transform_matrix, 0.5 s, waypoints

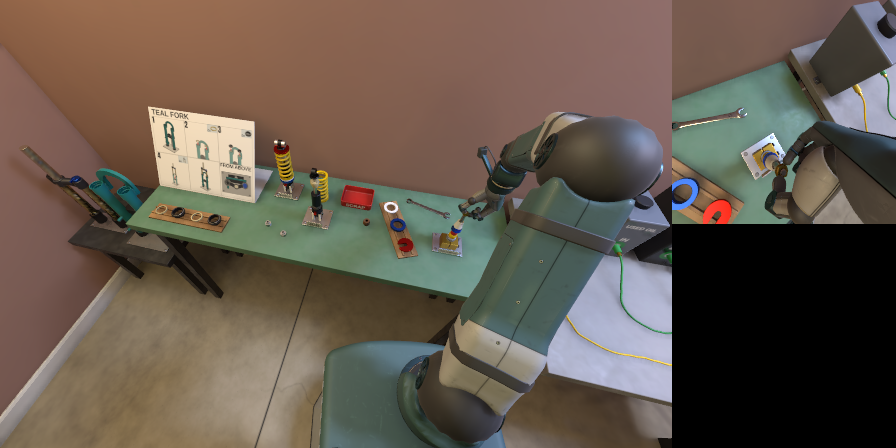R 532 -184 170, -6 60 -80, 8 -79 -60, 10, tips 17 29 107, 18 64 108, 6 43 74. Base. Camera 14 176 798, 60 3 -80, 4 -100 0
matrix: 0.995 0.081 -0.062 0.532 0.102 -0.794 0.599 -0.184 -0.001 -0.602 -0.798 0.170; gripper: 0.010; thumb: 0.017 0.029 0.107; index: 0.018 0.064 0.108; middle: 0.006 0.043 0.074
base: 0.000 0.000 0.000

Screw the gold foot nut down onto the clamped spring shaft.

matrix: 0.416 0.727 -0.546 0.530 0.909 -0.332 0.251 -0.189 0.001 -0.600 -0.800 0.170; index: 0.017 0.064 0.108; middle: 0.006 0.043 0.075
